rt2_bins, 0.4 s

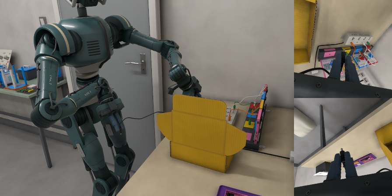R 306 -156 159, 57 -18 -80, 40 91 7, 10. L 566 144 213, 31 55 -78, -18 84 52, 10. Base. Camera 929 -874 676, -51 78 -38, 85 53 -6

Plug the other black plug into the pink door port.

0 128 128 128 128 128 128 255 128 128 128 128 128 128 254 153 161 150
